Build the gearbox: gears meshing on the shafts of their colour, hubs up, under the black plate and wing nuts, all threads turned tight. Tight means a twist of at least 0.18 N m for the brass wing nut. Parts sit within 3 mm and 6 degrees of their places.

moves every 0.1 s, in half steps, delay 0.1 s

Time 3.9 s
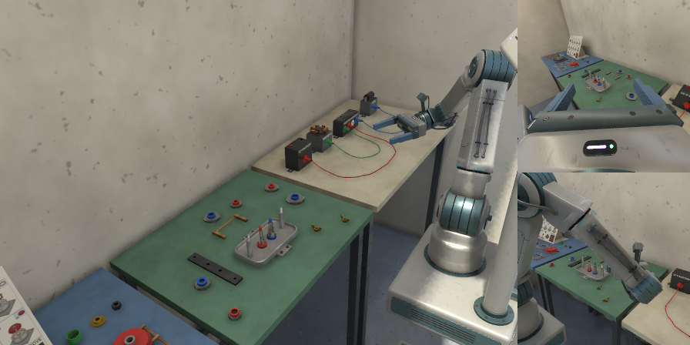C531 R587668583404515478478500597110e642601530

hold
B505500500
B516500500
B527500500
B528500500
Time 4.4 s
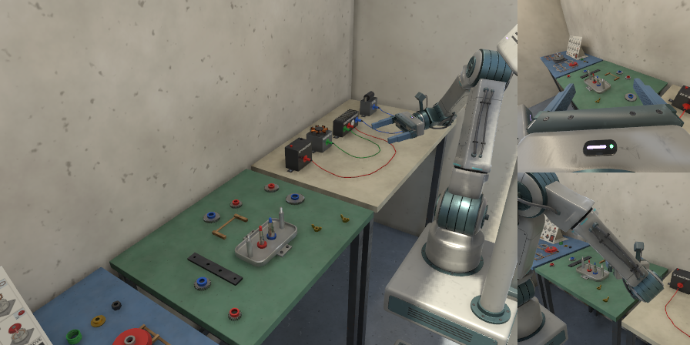C531 R584668585404515478478500597110e640601532

B517500500
hold
hold
hold
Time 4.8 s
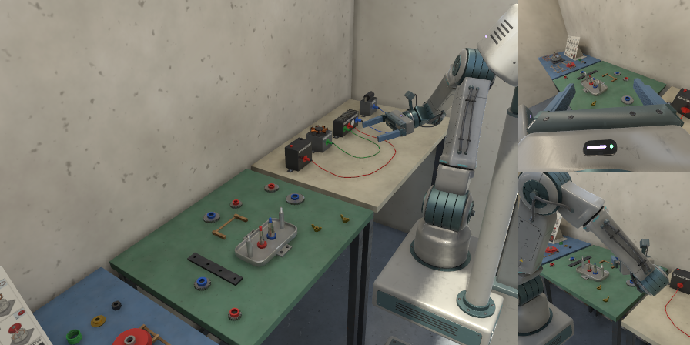C531 R579668589404515478478500597110e633601536

hold
hold
hold
R488506503499504498460
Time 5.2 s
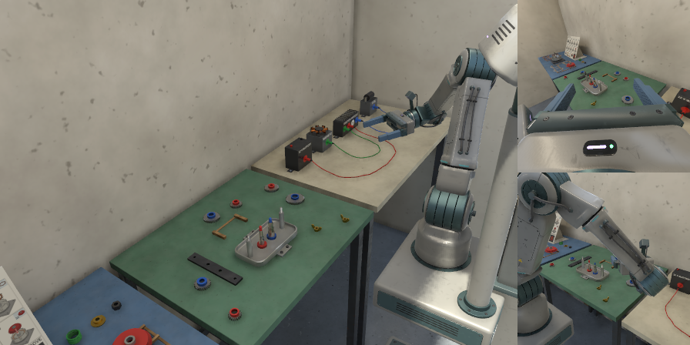C531 R579668589404515478478500597110e634601536

R473516507498508494460
R447530512497514488460
R428544517494520485475
R414554520493526481500
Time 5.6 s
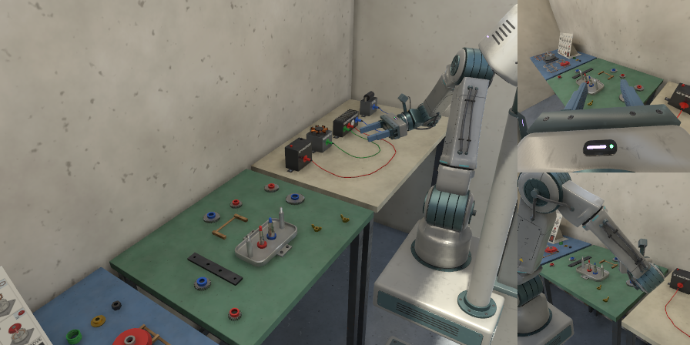C531 R571672590403520485485502599048e631601536

R412556521494532479500
R414556520494534477500
R418556519493534475500
R421556521492532475500
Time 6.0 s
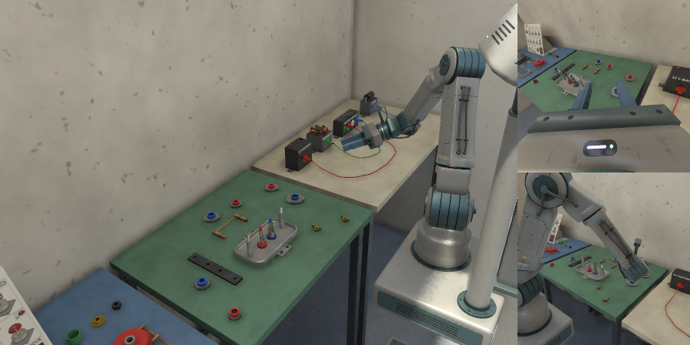C531 R553684595406533504507508599046e624599536

R425554522493532475500
R427554521494534477500
R428554519494534477500
R430556518493534475500
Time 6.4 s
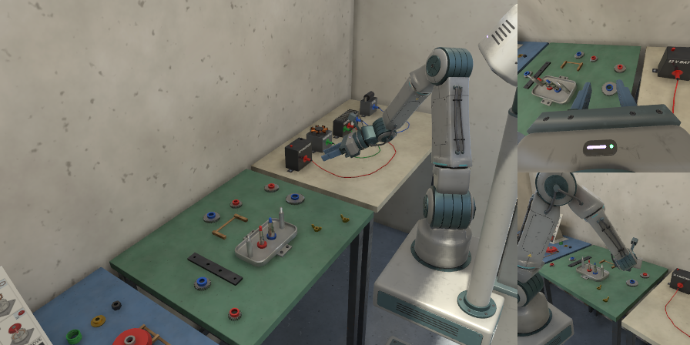C531 R538695599416549523531510595046e615599537

R430558518493534475500
R430562516492532475500
R432566516492532477500e408522518
R439570512492530477500e390524506
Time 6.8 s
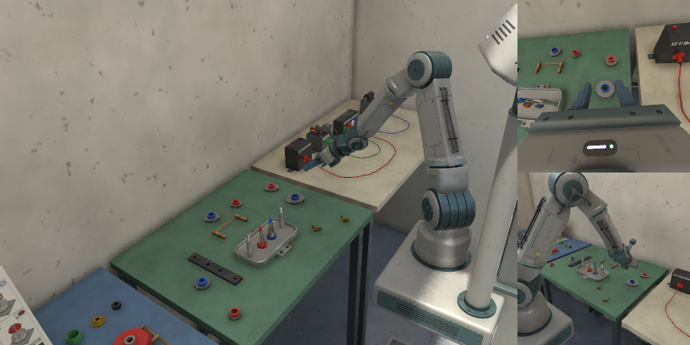C531 R523708603432564537553508584046e604602542

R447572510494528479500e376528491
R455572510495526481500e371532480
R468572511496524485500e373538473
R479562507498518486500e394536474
